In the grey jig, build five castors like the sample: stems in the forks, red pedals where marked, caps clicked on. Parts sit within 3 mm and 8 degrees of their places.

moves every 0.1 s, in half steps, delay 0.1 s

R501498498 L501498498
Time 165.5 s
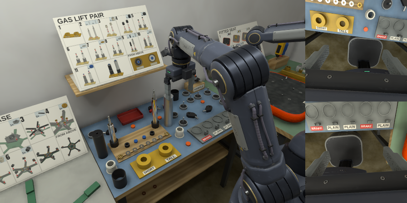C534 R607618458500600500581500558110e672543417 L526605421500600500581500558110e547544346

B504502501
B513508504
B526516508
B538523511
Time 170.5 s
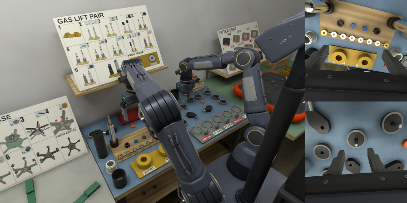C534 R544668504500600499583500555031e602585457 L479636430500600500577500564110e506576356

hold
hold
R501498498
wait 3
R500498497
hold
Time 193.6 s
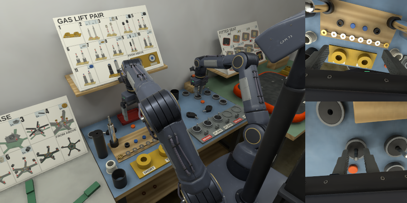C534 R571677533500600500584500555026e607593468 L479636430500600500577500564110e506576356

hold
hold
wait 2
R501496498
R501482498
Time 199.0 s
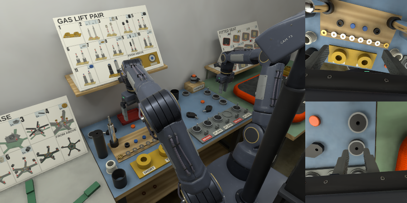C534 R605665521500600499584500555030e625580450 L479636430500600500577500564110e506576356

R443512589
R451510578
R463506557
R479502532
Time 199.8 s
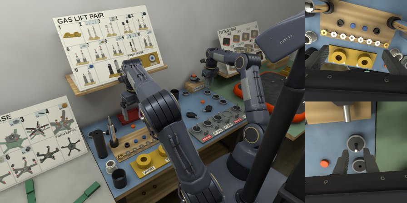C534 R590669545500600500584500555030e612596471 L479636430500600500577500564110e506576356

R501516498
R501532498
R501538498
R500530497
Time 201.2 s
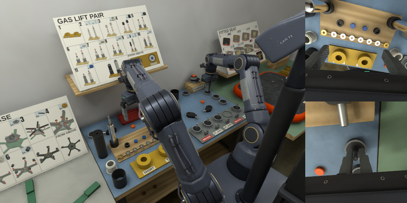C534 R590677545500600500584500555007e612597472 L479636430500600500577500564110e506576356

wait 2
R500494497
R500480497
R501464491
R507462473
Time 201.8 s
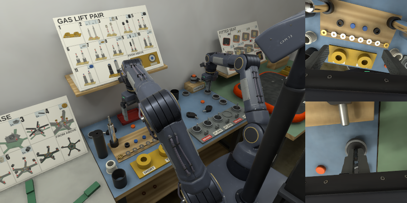C534 R590674544500600500584500555007e612596471 L479636430500600500577500564110e506576356

R511466451
R517474426
R523482406
R528488397
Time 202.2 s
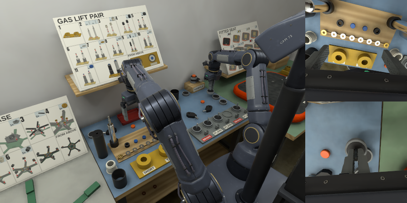C534 R593669533500600500584500555007e616589464 L479636430500600500577500564110e506576356

R526492396
R525494397
R527494398
R527496398
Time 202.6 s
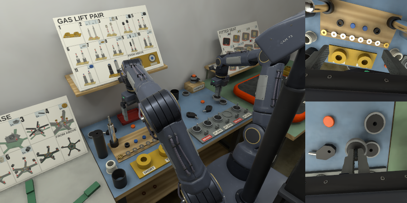C534 R599668508500600501584500555007e628577443 L479636430500600500577500564110e506576356

R525498400
R524502402
R522506408
R517508428
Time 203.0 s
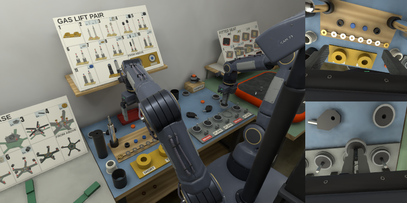C534 R604669488500600500584500555007e637574427 L479636429500600500577500564110e506576356

R512508452
R508504476
hold
hold
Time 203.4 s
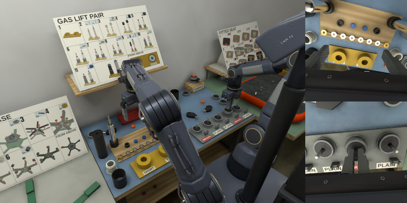C534 R605670481500600500584500555007e640574422 L479636430500600500577500564110e506576356

hold
R500506497
R500512497
R501514498
R501512498
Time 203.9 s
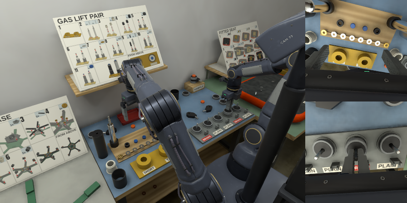C534 R605672481500600500584500555007e639574423 L479636430500600500577500564110e506576356

R501512498
R501512498
hold
R500502497
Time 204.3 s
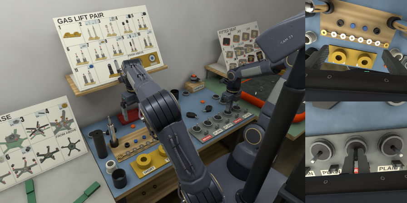C534 R605674481500600500584500555007e639574425 L479636430500600500577500564110e506576356

hold
hold
R501500498500500500514
hold
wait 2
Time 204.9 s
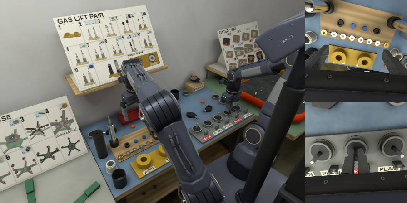C534 R605675481500600500584500555011e639574425 L479636429500600500577500564110e506576356

hold
hold
R500488497
R500468497
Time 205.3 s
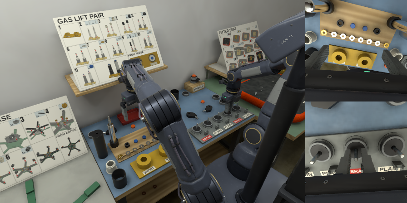C534 R605674481500600500584500555021e639574424 L479636430500600500577500564110e506576356

R500454500
R500448500
R495458504500508500500
R486478509500518500500
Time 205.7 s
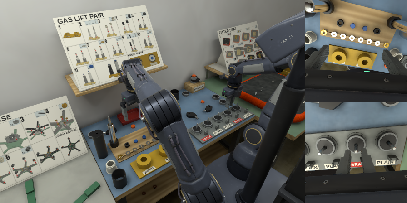C534 R605665481500600500584500554021e641574421 L479636429500600500577500564110e506576356

R476502517500532500531
R465514524500546500500
R460522528500554500500
R455526532502558501500
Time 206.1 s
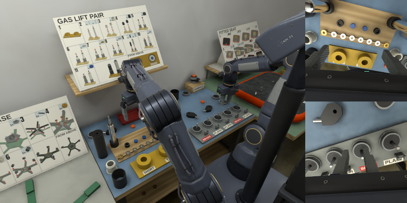C534 R598667487500600500597500524043e636574428 L479636430500600500577500564110e506576356

R455528529502560501500
R452528529500560500500
R455528529500560500500
R458528527502556501500
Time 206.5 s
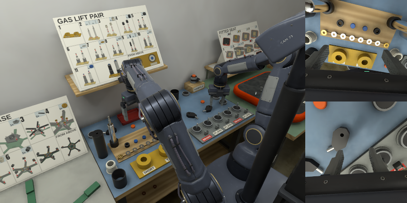C534 R589672493500600499599499486052e630575437 L479636430500600500577500564110e506576356

R465524521502548501500
R473518517500534500500
R483510510500520500500
R493504503502510501500
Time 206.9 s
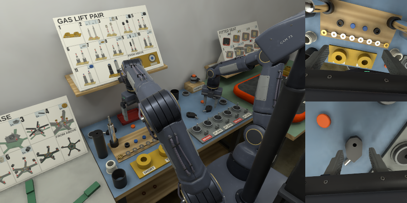C534 R582677498501600499589499455052e622577445 L479636430500600500577500564110e506576356

hold
hold
hold
R501510498
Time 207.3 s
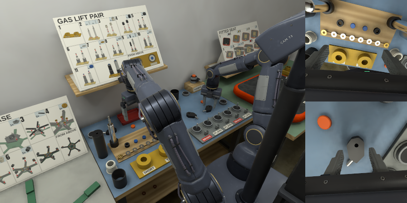C534 R582678498500600500589500453052e622577445 L479636429500600500577500564110e506576356

R501522498
R501526498
R501520498
R501514498
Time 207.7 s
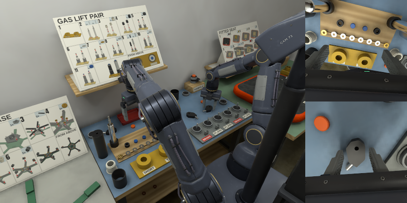C534 R582682498500600500589500454052e621578447 L479636430500600500577500564110e506576356

R501506498500500500474
R501502498
hold
hold
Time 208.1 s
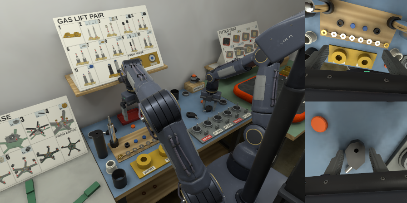C534 R582684498500600500589500454040e620578448 L479636430500600500577500564110e506576356

hold
hold
R501496498
R500480497500498500500
R501462496500494500500
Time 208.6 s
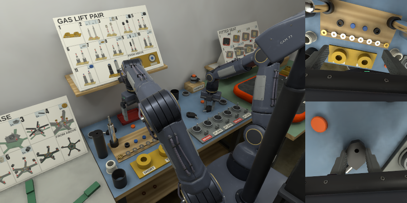C534 R582682498500600500589500454035e621578447 L479636430500600500577500564110e506576356

R501456488500482500500
R504460481500466500500
R505466472500452500500
R506466467500444500500
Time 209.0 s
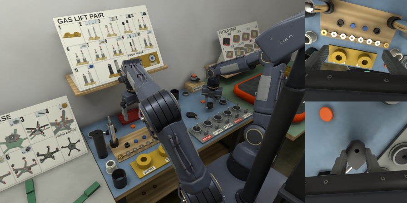C534 R582674494500600500597500475035e625576442 L479636430500600500577500564110e506576356

R507468466498440499500
R507470466498438499500
R510472465497436500500
R510474465499438502500
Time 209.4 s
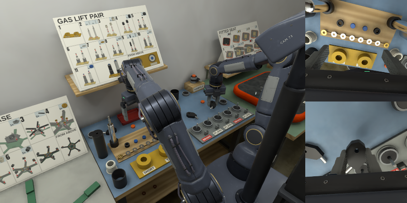C534 R584668487500600499598500521035e631574435 L479636429500600500577500564110e506576356

R510478465500438500500
R513480465500438500500
R513484465500438500500
R516488465500438500500
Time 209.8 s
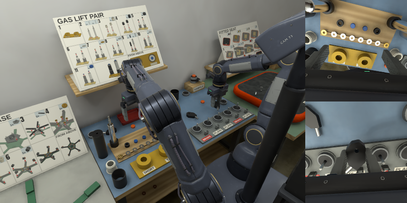C534 R586664480500600500579500562035e636574429 L479636429500600500577500564110e506576356

R516492465500438500500
R516496465500438500500
R515502466500440500500
R516506467500444500500
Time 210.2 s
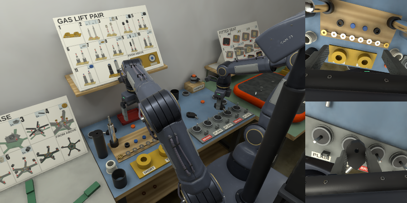C534 R589663474500600500548500588035e640574424 L479636429500600500577500564110e506576356

R513508475500458500500
R508508481500470500500
R504504491500484500500
hold
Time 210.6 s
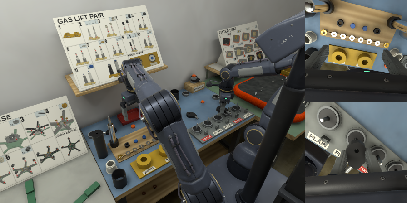C534 R591665469500600500521500598035e643574420 L479636429500600500577500564110e506576356

hold
R501504498
R498510499
R498512499
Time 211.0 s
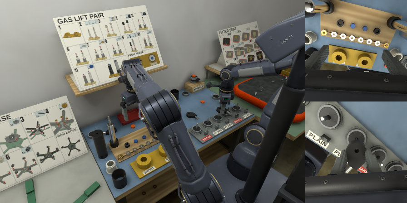C534 R591666469500600500521500598035e642574421 L479636429500600500577500564110e506576356

R500512500
R501512498502500501500
R501510498
R501506498
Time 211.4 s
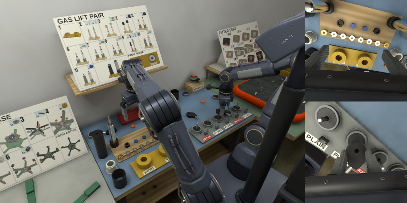C534 R591669469500600500521500598035e642574421 L479636429500600500577500564110e506576356

hold
hold
hold
R501514498
R501528498
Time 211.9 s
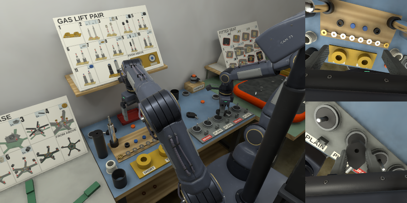C534 R591669469500600500521500598035e641574422 L479636429500600500577500564110e506576356

R501532498
R501526498
R501518498
R501510498500500500513
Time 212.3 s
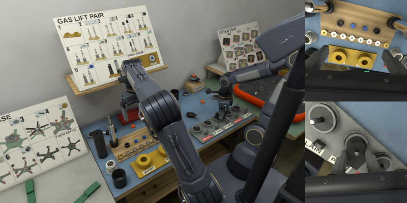C534 R591676469500600500521500598035e639574425 L479636430500600500577500564110e506576356

hold
hold
hold
hold
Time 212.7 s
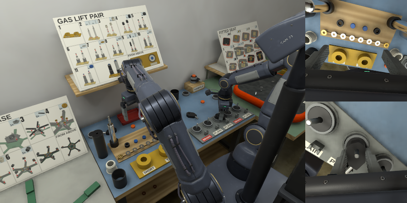C534 R591677469500600500521500598046e638574426 L479636429500600500577500564110e506576356

hold
R500496497
R500478497
R501456498
R500440500
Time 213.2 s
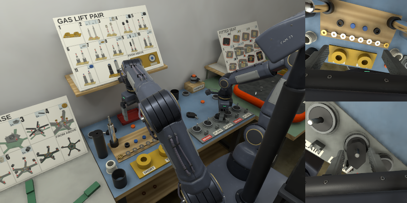C534 R591674469500600500521500598048e640574423 L479636430500600500577500564110e506576356

R494438501
R482460504
R466488510500500500504
R442512519500502500500
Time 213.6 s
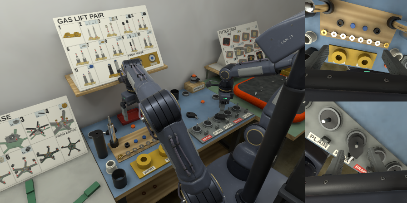C534 R588664470500600500521500598048e641574423 L479636429500600500577500564110e506576356

R418526527500504500500
R405536533500504500500
R402538533500504500500
R407536529
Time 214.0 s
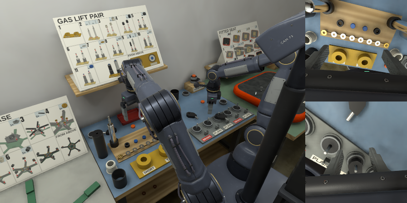C534 R571670477501600500523500597052e625575439 L479637430500600500577500564110e506576356

R411534527502502501500
R432528522502504501500
R451520516
R477508508
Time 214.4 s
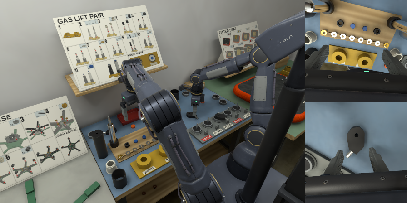C534 R554677482501600500525500597052e612579450 L479636430500600500577500564110e506576356

hold
hold
hold
R500512500
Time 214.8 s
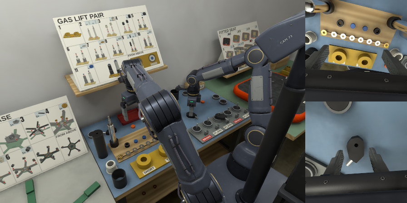C534 R552678483500600500526500597052e611579450 L479636429500600500577500564110e506576356

R500522500
R501526498
R501520498
R502514497
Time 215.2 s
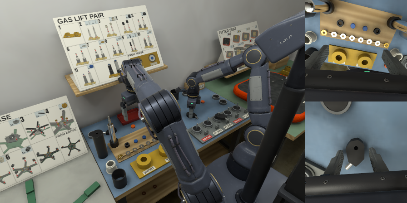C534 R552682483500600500525500597052e609580452 L479636429500600500577500564110e506576356

R501508498
hold
hold
R501498498500500500474
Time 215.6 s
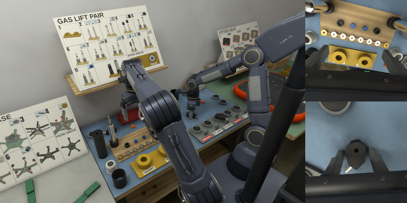C534 R552684483500600500526500597052e609581452 L479636429500600500577500564110e506576356

hold
hold
hold
hold
hold
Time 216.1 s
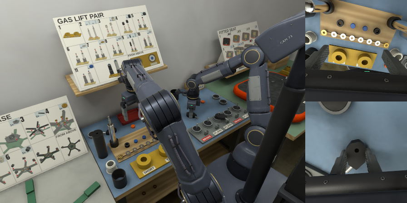C534 R552684483500600500525500597035e609581452 L479636429500600500577500564110e506576356

R501496498
R502478497
R506458495
R524444480500498500500
R545438461500496500500
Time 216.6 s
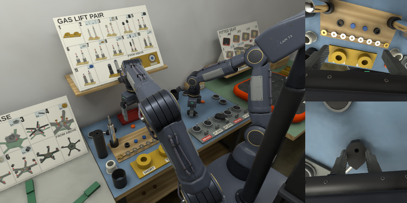C534 R554676482500600500525500597035e613578448 L479636430500600500577500564110e506576356

R561438443500494500500
R568444433500494500500
R565460426
R559474425498498499500
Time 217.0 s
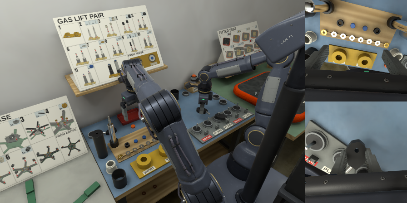C534 R567665468499600501522499598035e630574434 L479636429500600500577500564110e506576356

R547492435498498499500
R530506455
R515508476
hold
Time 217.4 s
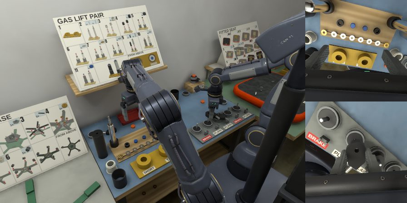C534 R574665458500600500521500598035e638574426 L479636429500600500577500564110e506576356

R501498498
hold
hold
R501504498
R500510497
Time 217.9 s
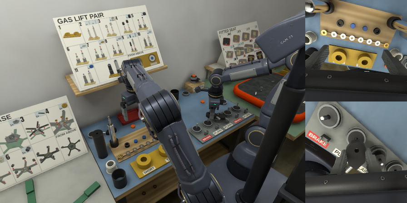C534 R574665458500600500521500598035e638574427 L479636429500600500577500564110e506576356

R500512497
R501512498
R501512498
R501510498
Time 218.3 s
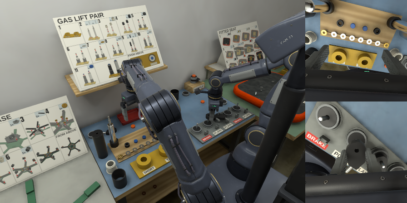C534 R574668458500600500521500598035e637574428 L479636429500600500577500564110e506576356

R501506498
hold
hold
hold
R500514500
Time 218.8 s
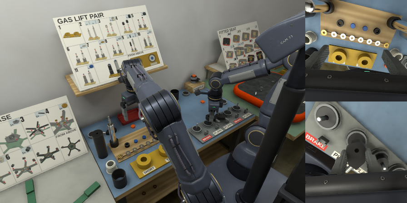C534 R574669458500600500521500598035e636574428 L479636429500600500577500564110e506576356

R500528500
R501532498
R501526498
R501518498
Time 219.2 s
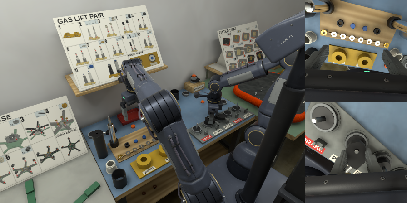C534 R574675458500600500521500598035e634574431 L479636430500600500577500564110e506576356

R501512498500498500513
R501504498
hold
hold
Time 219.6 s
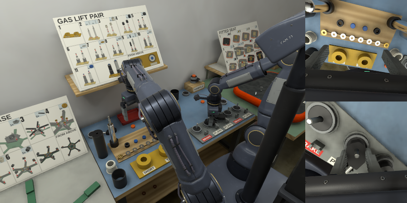C534 R574677458500600500520500598047e633574431 L479636429500600500577500564110e506576356

R501496498
R501476498
R501454498
R498440499
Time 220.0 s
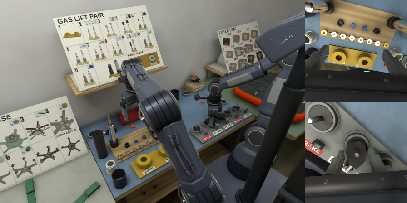C534 R574674458500600500520500598048e635574429 L479636430500600500577500564110e506576356

R496440502
R481462513500496500500
R462490525500494503503
R440508543500490503500
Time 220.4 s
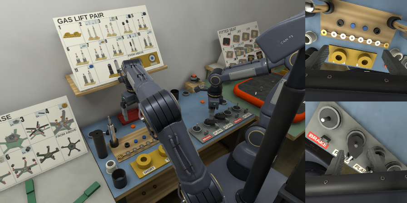C534 R571664460500600500518500598048e635574430 L479636429500600500577500564110e506576356

R423514555500486503504
R414518561500482503500
R414520561500482503500
R411520562500482503500
